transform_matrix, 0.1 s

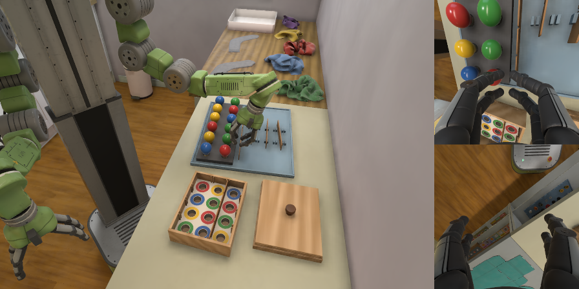R 459 -293 148, 0 0 -100, 0 100 0, 126, tips 18 -74 147, 18 74 147, -18 74 147, -18 -74 147. L 426 372 109, -22 -19 -96, 73 61 -29, 8, tips 19 12 146, 18 -12 147, -18 -12 146, -18 12 146. Base. Camera 958 -186 784, -56 48 -67, 64 77 0
right matrix: -1.000 0.000 -0.002 0.459 0.000 1.000 0.001 -0.293 0.002 0.001 -1.000 0.148; gripper: 0.126; thumb: 0.018 -0.074 0.147; index: 0.018 0.074 0.147; middle: -0.018 0.074 0.147; ring: -0.018 -0.074 0.147
left matrix: -0.644 0.734 -0.218 0.426 0.765 0.614 -0.193 0.372 -0.007 -0.291 -0.957 0.109; gripper: 0.008; thumb: 0.019 0.012 0.146; index: 0.018 -0.012 0.147; middle: -0.018 -0.012 0.146; ring: -0.018 0.012 0.146
base: 0.000 0.000 0.000

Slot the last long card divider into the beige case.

right matrix: -1.000 0.000 -0.001 0.459 0.000 1.000 0.001 -0.293 0.001 0.001 -1.000 0.148
left matrix: -0.650 0.717 -0.252 0.406 0.760 0.615 -0.210 0.403 0.004 -0.328 -0.945 0.099; gripper: 0.007; thumb: 0.019 0.012 0.147; ring: -0.018 0.012 0.147
